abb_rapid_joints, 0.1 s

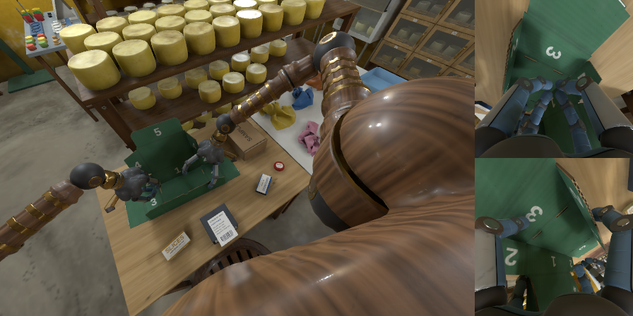R joints 50 92 -129 116 96 -24 -37, 544 -111 61, 1 54 -84, 1 84 54, 142, tips 0 -77 179, 98 0 176, 0 85 179, -90 -1 178. L joints 59 67 -106 120 66 -67 -44, 565 117 80, 10 -35 -93, 32 90 -30, 16, tips 0 18 179, 18 0 179, 0 -18 179, -17 0 179. Torso joints 373. Base. Camera 95 -36 814, 46 -29 -84, -53 -85 0
T_ROB_R: MoveAbsJ [49.6,92.3,-129.3,115.9,96.2,-24.4,-36.8], vmax, fine, tool0;
T_ROB_R: g_MoveTo 142.3;
T_ROB_R: Set_thumb [0.0,-76.6,178.8];
T_ROB_R: Set_index [98.5,0.4,176.4];
T_ROB_R: Set_middle [-0.1,85.3,178.8];
T_ROB_R: Set_ring [-90.3,-0.7,178.2];
T_ROB_L: MoveAbsJ [59.1,67.3,-106.3,120.0,65.9,-67.4,-43.9], vmax, fine, tool0;
T_ROB_L: g_MoveTo 16.2;
T_ROB_L: Set_thumb [0.0,18.1,178.6];
T_ROB_L: Set_index [17.6,0.1,178.6];
T_ROB_L: Set_middle [0.1,-17.7,179.0];
T_ROB_L: Set_ring [-17.4,0.3,178.6];
Set_torso [373.1];
Set_base [0.0,0.0,0.0];

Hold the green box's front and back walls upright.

T_ROB_R: MoveAbsJ [49.9,92.1,-129.1,115.9,96.4,-24.5,-37.2], vmax, fine, tool0;
T_ROB_R: g_MoveTo 160.0;
T_ROB_R: Set_thumb [0.0,-94.6,178.3];
T_ROB_R: Set_index [92.8,-1.7,177.5];
T_ROB_R: Set_middle [0.0,85.9,178.7];
T_ROB_R: Set_ring [-85.7,0.4,178.7];
T_ROB_L: MoveAbsJ [59.3,67.3,-106.2,120.1,66.1,-67.4,-43.9], vmax, fine, tool0;
T_ROB_L: g_MoveTo 16.5;
T_ROB_L: Set_thumb [0.0,18.3,179.4];
T_ROB_L: Set_index [16.5,-0.2,178.2];
T_ROB_L: Set_middle [0.2,-17.9,179.0];
T_ROB_L: Set_ring [-17.3,-0.4,178.9];
Set_base [0.1,-0.2,0.0];
